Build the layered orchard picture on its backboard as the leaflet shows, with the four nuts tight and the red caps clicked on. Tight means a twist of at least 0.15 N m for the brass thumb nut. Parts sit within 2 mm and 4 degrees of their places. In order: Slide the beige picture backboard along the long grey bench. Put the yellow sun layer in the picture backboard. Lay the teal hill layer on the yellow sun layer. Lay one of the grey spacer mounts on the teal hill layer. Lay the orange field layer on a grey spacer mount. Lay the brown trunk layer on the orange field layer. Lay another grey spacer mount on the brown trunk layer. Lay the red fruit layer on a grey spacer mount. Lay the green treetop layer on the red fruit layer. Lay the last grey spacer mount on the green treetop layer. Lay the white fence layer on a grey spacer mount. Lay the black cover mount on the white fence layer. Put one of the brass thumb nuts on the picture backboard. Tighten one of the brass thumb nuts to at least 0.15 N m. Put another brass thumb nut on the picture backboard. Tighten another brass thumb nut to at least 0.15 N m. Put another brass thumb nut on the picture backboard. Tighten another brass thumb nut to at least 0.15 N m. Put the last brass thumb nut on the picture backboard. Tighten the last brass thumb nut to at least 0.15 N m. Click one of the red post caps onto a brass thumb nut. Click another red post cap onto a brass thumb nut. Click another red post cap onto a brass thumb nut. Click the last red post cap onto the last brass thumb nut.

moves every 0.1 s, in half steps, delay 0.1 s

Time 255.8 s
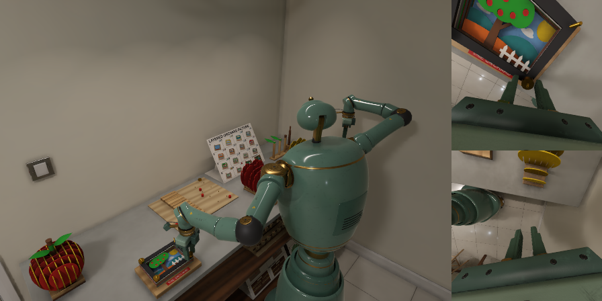C527 R676669637500600500537500593019e715617576 L455723459500600500530500595034e513652418

L500500498500384500500e493474503
L500500500500400500466
L500498502500480500500e500498500
L500498500500568500500
L500498500502606500500e509528496
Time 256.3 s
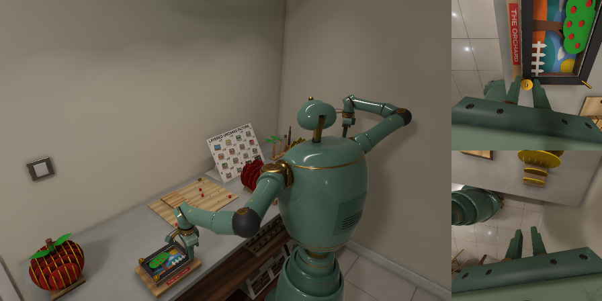C527 R676669637500600500537500593019e715617576 L455723459500600500452500588024e512647419

L502498498500614500500e511536496
L502498498500614500500
L500498498500612500500e506526499
L500498498500612500500e506528499
L500498500500612500500e506532501
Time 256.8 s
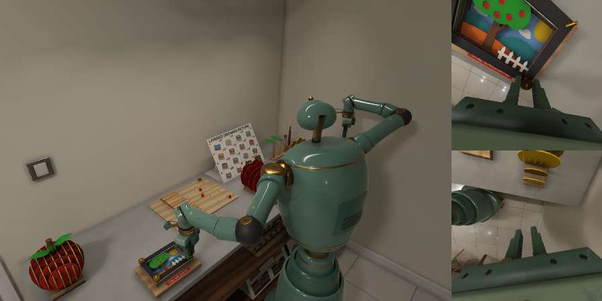C527 R676669637500600500537500593019e715617576 L455723459500600500562500579024e514656418

L500498500500614500500
L498498500500614500500e504526503
L498498500500612498500e501530504
L498498500500612500500e503534507
L498500500502614500500
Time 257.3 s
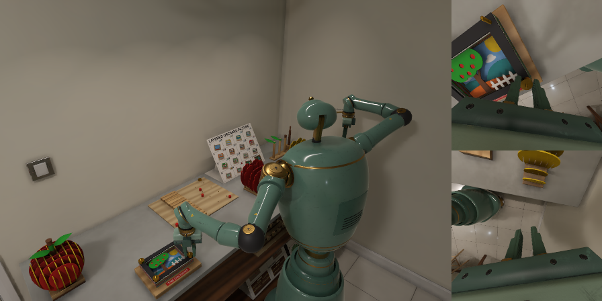C527 R676669637500600500537500593019e715616576 L456723459500600500598500482024e516665419

L498500502502614500500e505528505
L498500502500612500500e505534507
L498500502500612500500e502532509
L498500502502612500500e504532509
L498500502502612500500e501536513
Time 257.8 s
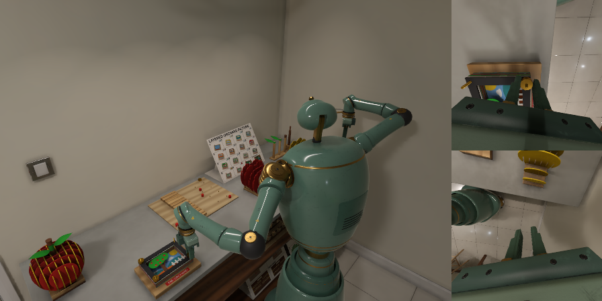C527 R676669637500600500537500593019e715616576 L456723459501600500531499405024e517673421

L498500502502614500500
L498500502502614500500e503534513
L498500502502612500500e503540517
L499500504502612500500
L499500504502608500500e503534517
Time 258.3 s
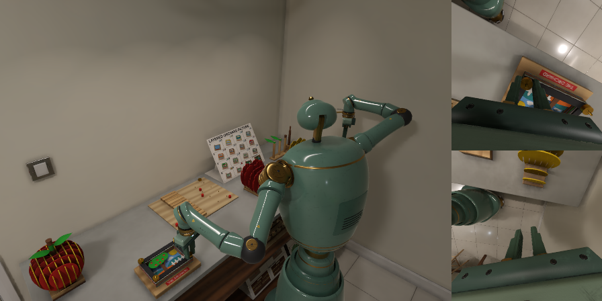C527 R676669637500600500537500593019e715617576 L455723459500600499438500421024e517680424

L499500504502602500500e503546525
L499500504502568500500e501542525
L500500502502526500500
hold
hold
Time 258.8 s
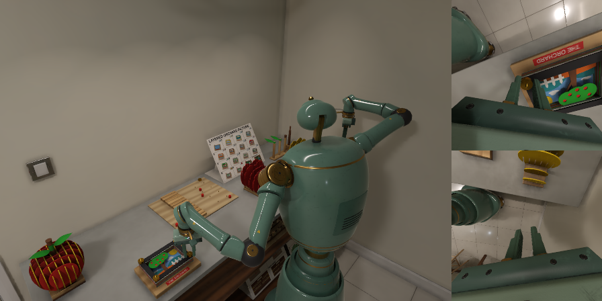C527 R676669637500600500537500593019e715617576 L455723459500600499402500482024e517689428

L502500502500450500510e500486492
L502500502500400500500e500470482
L500498500500382500500e498464479
L500498500500382500500
L500500500500384500500e500464482
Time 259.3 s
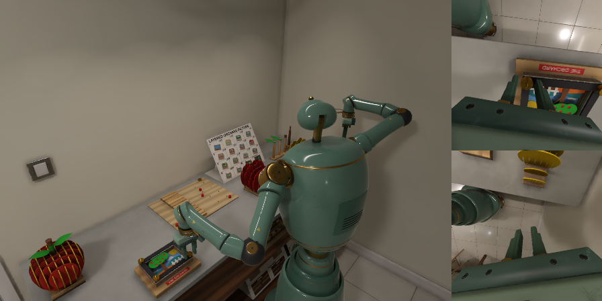C527 R676669637500600500537500593019e715617576 L455723459500600499429500430034e517684425

L500500498500384502500e499470487
L500498498500384502500e501472488
L500498500500384500500e499468487
L500500500500384500500e496466489
L500500500500384500500e493468492
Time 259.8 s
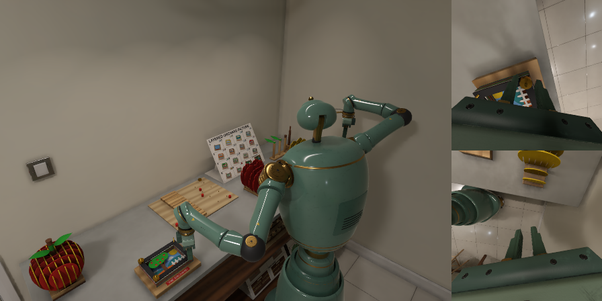C527 R676669637500600500537500593019e715617576 L455723459500600500532500405034e517674421

L500498500500382500500e498470491
L500498500500382500500
L500500500498384500500e495468493
L500500498498384500500
L500498500500384500500e497472495
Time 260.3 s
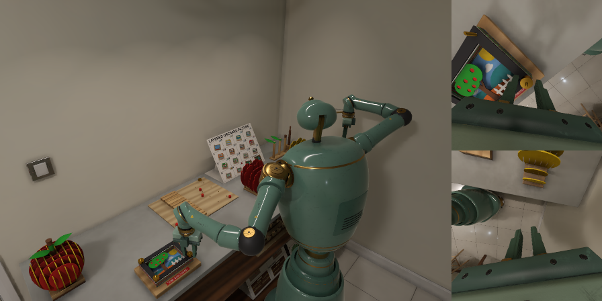C527 R676669637500600500537500593019e715617576 L455723459500600500600500499034e515663419

L500498500500384500500e499476496
L500500500500384500500e496474497
L500500500500384500500e494472499
L500498500500384500500
L500498498500384500500e496472499
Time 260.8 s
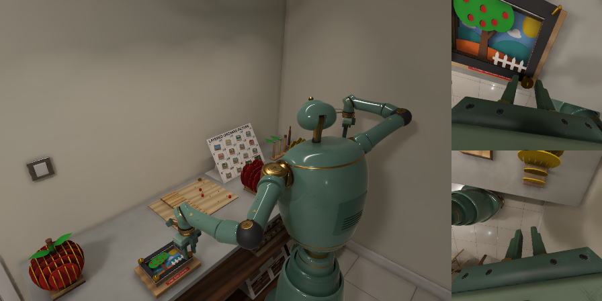C527 R676669637500600500537500593019e715617576 L455723459500600500554500584034e514657418

L500500500500384500500
L500500500500382502500e496474501
L500500500498382500500e494474501
L502498498500400500466
L500500498500482500500e500496500
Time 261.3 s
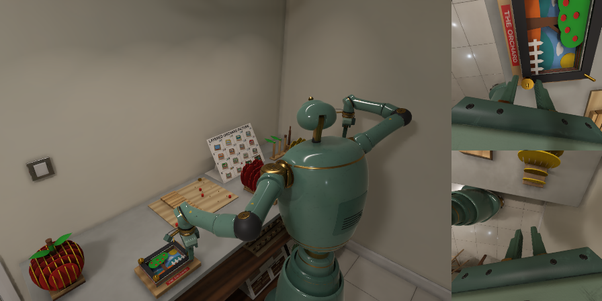C527 R676669637500600500537500593019e715617576 L455723459500600500448500585034e512649418

L500500500500568500500
L500500500500608500500e507528497
L500500500500616500500e509534498
L500500498500614500500e509530498
L500500498500614498500e506530499
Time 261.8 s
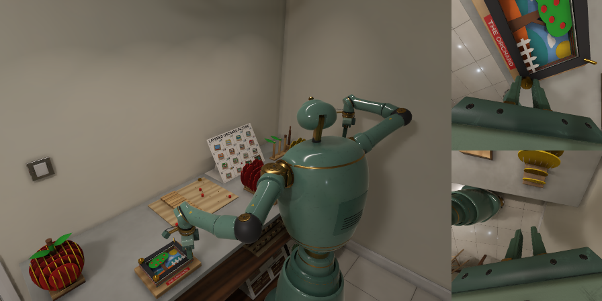C527 R676669637500600500537500593019e715617576 L455723459500600500506500600022e513654418

L500500498500614498500
L500500500500612500500e506530501
L500500500502612500500
L500500500502614500500e505532503
L500500498500614500500e507538504
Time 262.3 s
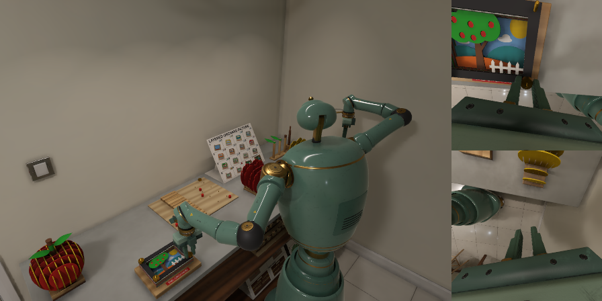C527 R676669637500600500537500593019e715617576 L455723459500600500591500541022e515661418

L500500500500614500500
L500500500500612500500e503530507
L500500500502612500500
L500500500502614498500e505532507
L498500500500614500500e502536511
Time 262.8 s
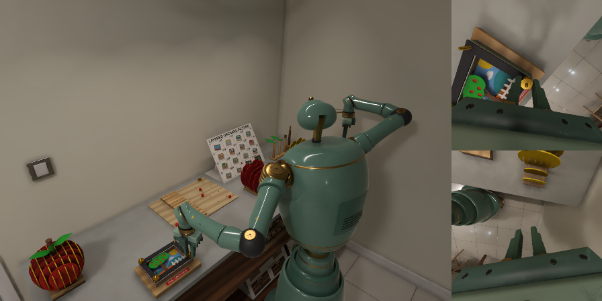C527 R676669637500600500537500593019e715617576 L456723459500600500585500448022e516668419

L498500502500612500500e502534511
L498500502502612500500e504534511
L498500502502614500500e501532513
L498500502502614500500e503534513
L498500502502614500500e503536515
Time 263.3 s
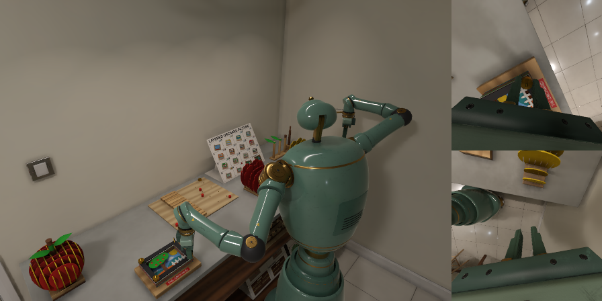C527 R676669637500600500537500593019e715617576 L456723459500600499493499400022e517677422

L500500502502614500500e503536517
L500500502502612500500e502538519
L500500502502604500500
L500500502502566500500
hold
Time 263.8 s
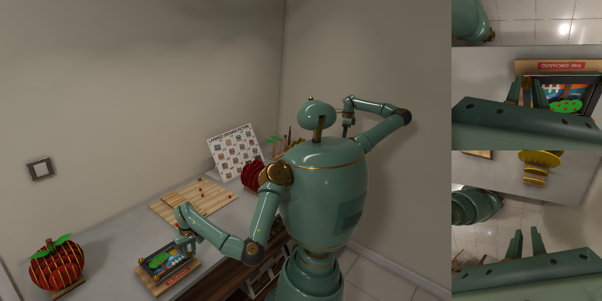C527 R676669637500600500537500593019e715617576 L455723459500600499407500462022e517686426

hold
hold
L500500502502450500512e501492496
L500500502502400500500e499476487
L500500502500384500500e499470484
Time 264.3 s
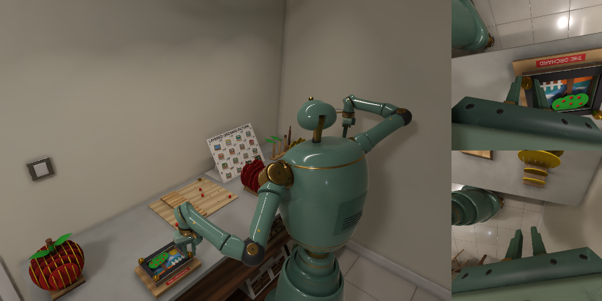C527 R676669637500600500537500593019e715617576 L455723459500600499412500453027e518686426

L500500500500382500500
L500498500500382500500e499464484
L500498498500384500500
L500500500500384502500e499468487
L500500500500384502500e498474491
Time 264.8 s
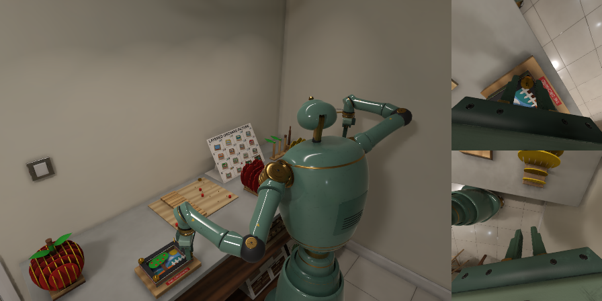C527 R676669637500600500537500593019e715616576 L455723459500600500504500400034e517676422

L500498500500384500500e496468491
L500498498500384500500e493466492
L500500498500384500500e495468493
L500500500500384500500e495468493
L500498500500384500500e495468495
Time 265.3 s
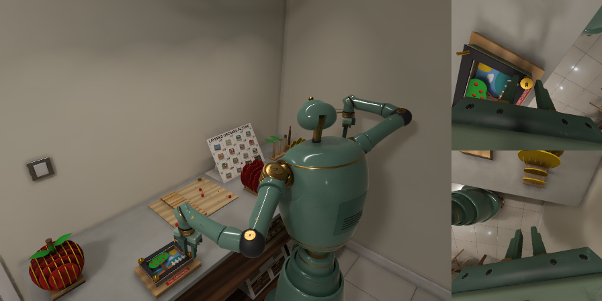C527 R676669637500600500537500593019e715617576 L455723459500600500592500460034e516667419

L500498500500382500500e497472495
L500500500500382500500e495472497
L500500500500384500500e492468498
L500500498500384500500e494472499
L500500498500384500500e496476499
